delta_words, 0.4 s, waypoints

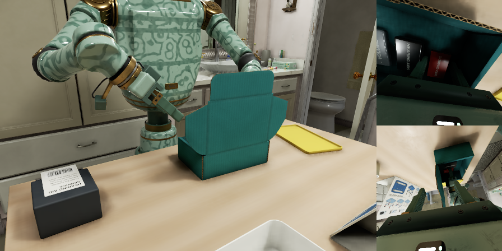R -43 162 569, 64 70 33, -46 1 89, 70. L 168 352 751, 0 100 1, 89 -1 46, 55. Base. Camera 372, 0 33 94, 100 0 0

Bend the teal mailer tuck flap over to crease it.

R right 0 L up 12 near 1 tipaway 0 B500500500
